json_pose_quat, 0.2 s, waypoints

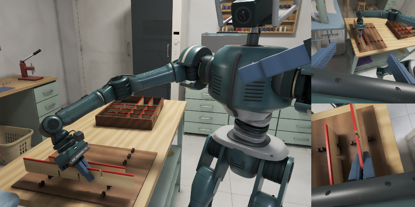R 529 -279 60, -30 53 -80, 87 50 1, 4. L 504 204 472, 6 -89 -46, -100 -7 0, 110. Base. Camera 837 310 523, -69 -65 -31, -69 72 0
{"right": {"position": [0.529, -0.279, 0.060], "rotation": [0.274, -0.473, -0.821, -0.163], "gripper": 0.004}, "left": {"position": [0.504, 0.204, 0.472], "rotation": [0.358, 0.625, -0.581, 0.380], "gripper": 0.110}, "base": [0.000, 0.000, 0.000]}

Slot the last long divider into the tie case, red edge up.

{"right": {"position": [0.521, -0.286, 0.106], "rotation": [0.277, -0.464, -0.825, -0.161], "gripper": 0.000}}
